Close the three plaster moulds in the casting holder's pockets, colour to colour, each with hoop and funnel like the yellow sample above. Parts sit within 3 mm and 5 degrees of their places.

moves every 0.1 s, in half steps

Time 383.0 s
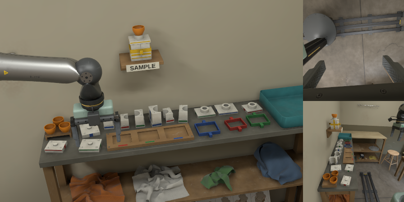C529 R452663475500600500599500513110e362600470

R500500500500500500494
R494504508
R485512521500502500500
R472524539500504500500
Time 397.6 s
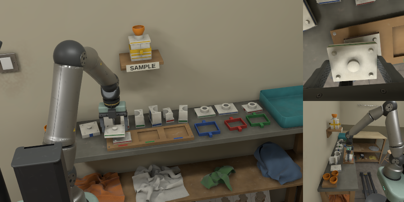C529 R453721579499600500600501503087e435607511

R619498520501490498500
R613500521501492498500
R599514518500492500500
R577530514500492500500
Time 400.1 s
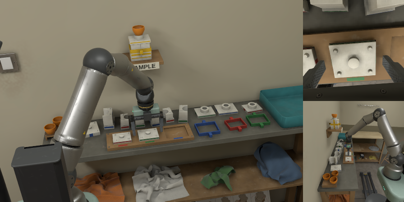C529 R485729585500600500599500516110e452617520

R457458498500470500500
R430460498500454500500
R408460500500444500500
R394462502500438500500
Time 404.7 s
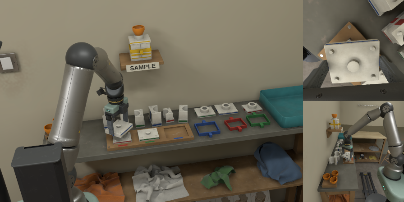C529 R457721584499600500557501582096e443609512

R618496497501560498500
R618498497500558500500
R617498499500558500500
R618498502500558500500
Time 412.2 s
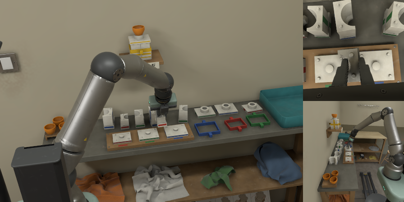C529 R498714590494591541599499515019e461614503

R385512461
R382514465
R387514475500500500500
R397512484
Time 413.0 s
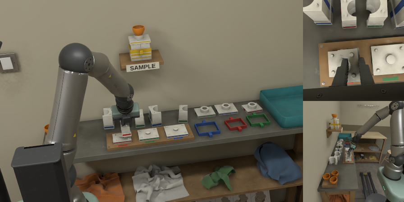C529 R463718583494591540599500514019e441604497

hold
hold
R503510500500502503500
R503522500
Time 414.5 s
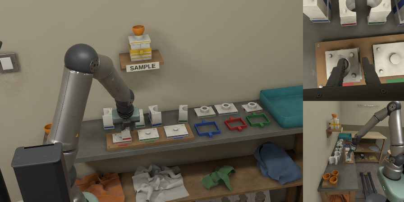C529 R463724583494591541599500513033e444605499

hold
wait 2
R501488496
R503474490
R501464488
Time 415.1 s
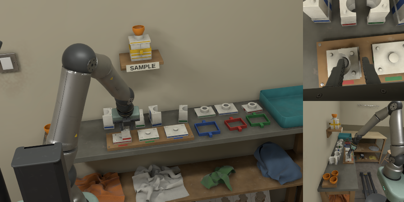C529 R463721581494591541599500513033e442604497

R500462493
R495472516
R490490545500502500500
R484504570
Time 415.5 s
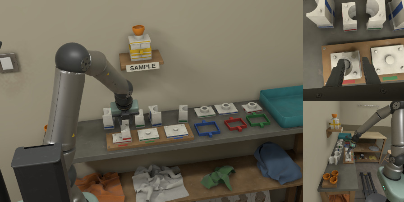C529 R462715585495591541599500512033e439603497

R479508586500502500500
R479508589500504500500
R481508580
R485506561
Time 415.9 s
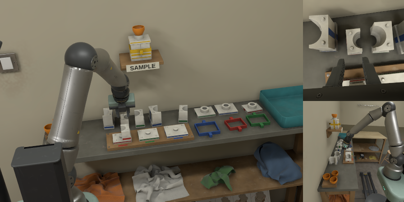C529 R458717602495591540599501510033e442608510

R490504540
R496500519501502498500
R500500507
hold
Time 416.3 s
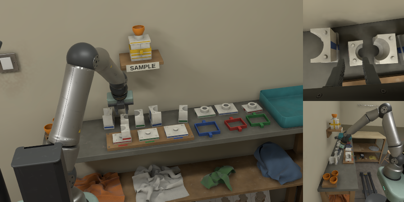C529 R456717609496591540600500509033e442610514

R500500500
hold
R498512506500498500500
R498528513500496500500
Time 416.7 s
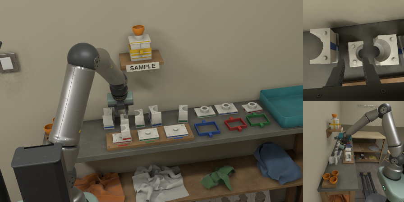C529 R456719610496591541599500510033e442611515

R499540519500494500500
R499544519
R498540516
R498532513
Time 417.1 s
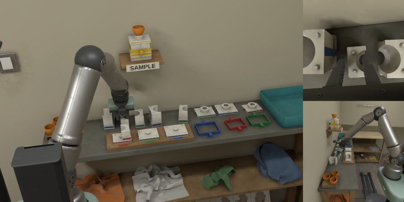C529 R456727614495591540599500513033e446615522

R499518509500500500500
hold
R500500500
hold
R500500500500500500477
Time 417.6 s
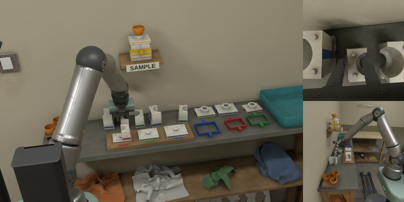C529 R455730615495591540599500513033e446617524

hold
hold
hold
hold
R499488494
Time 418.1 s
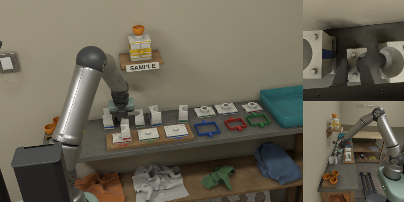C529 R455730615495591540599500513019e446617524

R499472487
R495454476
R489442467
R484430451
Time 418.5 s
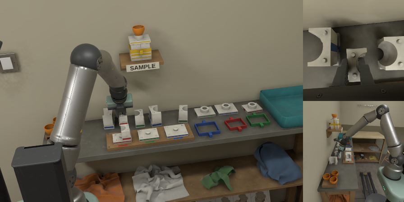C529 R454721610495591540599500513019e443611516

R480422439
R477420433
R475424432499498502500
R478444435
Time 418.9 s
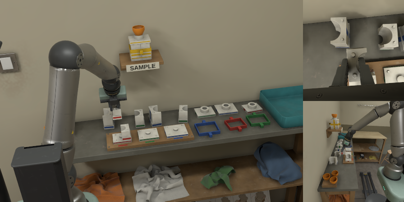C529 R449703596495591541599500513019e431602498

R483472438
R489512447
R496546458
R502566470
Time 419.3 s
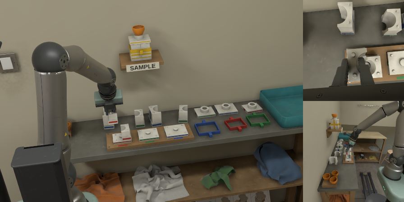C529 R447705584494591540599500513019e424600490

R505572479
R504560488
R503540492
R501518496
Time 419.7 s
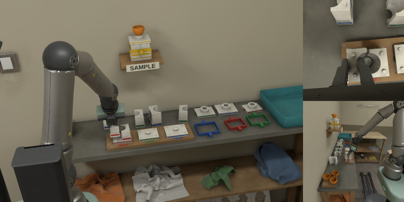C529 R448717581494591540599501513019e430601495

R501506498500498500500
R500500500
hold
hold
R503506500
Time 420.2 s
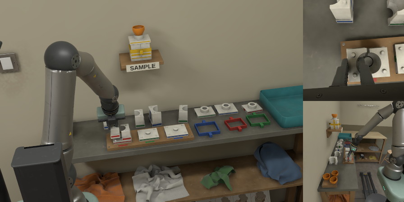C529 R448718581494591540599501514019e431601495

R507514500
R509518501500502497500
R506516502
R502512501500500500500
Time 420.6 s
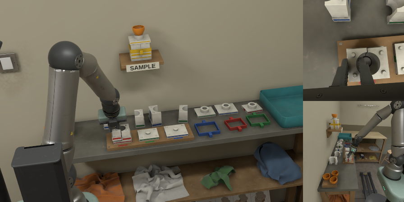C529 R449722581495592540599499514019e433602498

R503512500
R503508500
hold
hold
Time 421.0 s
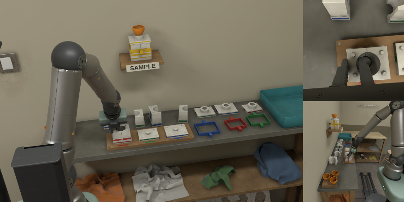C529 R450723581494591540599500514019e435603499

R500502500500500500514
hold
hold
hold
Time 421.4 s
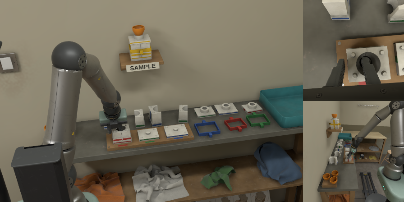C529 R450723581494591540599500514033e435603499

R501494498
R500480493
R502466487
R507458488
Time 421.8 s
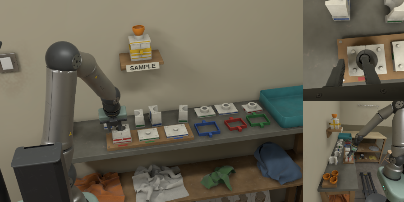C529 R450718579494591540599500514033e432602495

R517462500
R529478524503502500500
R542494548503504500500
R554500569504504501500
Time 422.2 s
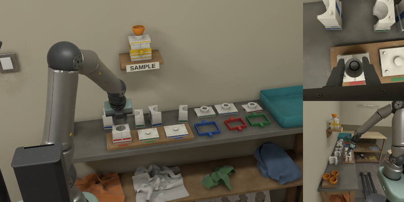C529 R458714586495591542599500512033e433602496

R563500580504504501500
R566500583504504501500
R563500580506504499500e556532549
R558500570506504499500e548532540
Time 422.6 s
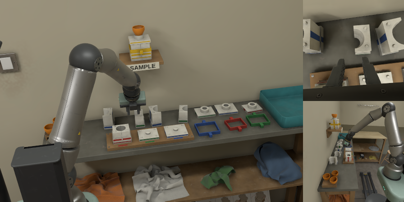C529 R472714604496589545600500509033e445608508

R546500556504504501500e532526534
R529500538
R518500523503502500500
R509500509
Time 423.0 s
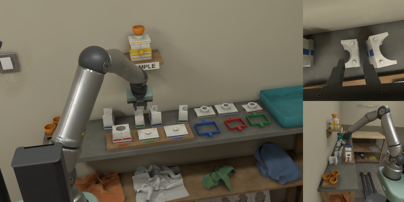C529 R478714611496589546600500507033e451613514

hold
hold
hold
R500518510500498500500
R499534519
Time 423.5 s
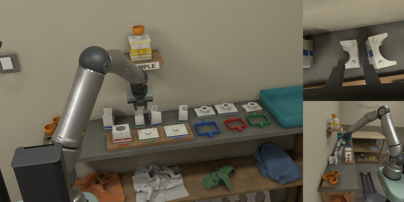C529 R478715612496588547600500508033e452614515

R498544523
R496542522
R499540522501498498500
R500532517
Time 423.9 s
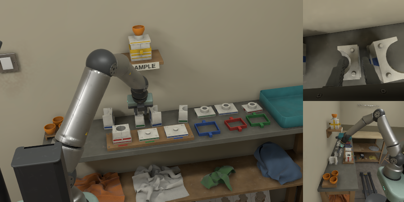C529 R477725617496588547600500509033e455619521

R499518509
R498506503
hold
hold
